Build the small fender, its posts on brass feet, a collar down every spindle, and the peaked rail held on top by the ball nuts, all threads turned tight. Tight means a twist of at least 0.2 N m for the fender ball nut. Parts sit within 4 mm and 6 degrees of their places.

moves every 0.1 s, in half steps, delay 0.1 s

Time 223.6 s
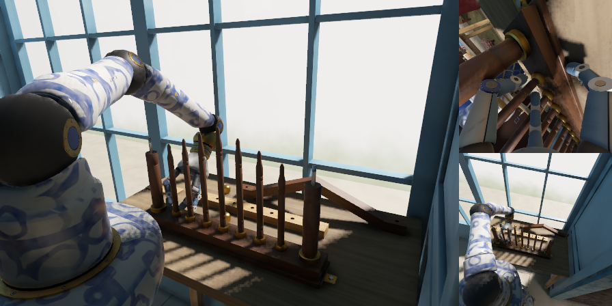C520 R461605435463567436592538487058t500475647i555531647m480511647e442516424

R514480517
R517480515500498500500
R533480514506496501500e516502499
R554482510512492504500
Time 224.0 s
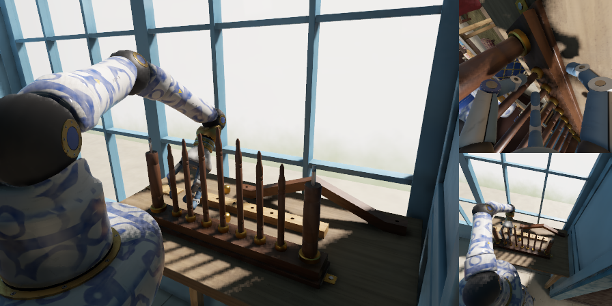C520 R465601439464568436592538489058t500475647i555531647m480511647e445516423

R579478508522486505500
R599472510529478505500
R612470511537472505500
R617470515541466504500
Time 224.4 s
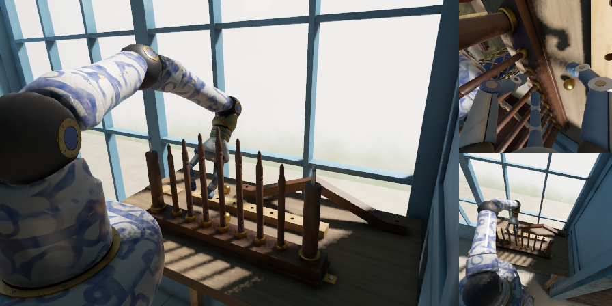C520 R483596442469577445591542507058t500475647i555531647m480511647e455511421

R618472517544462502500
R618474517547458498500
R620474516546456497500e541466476
R620476513543454493500
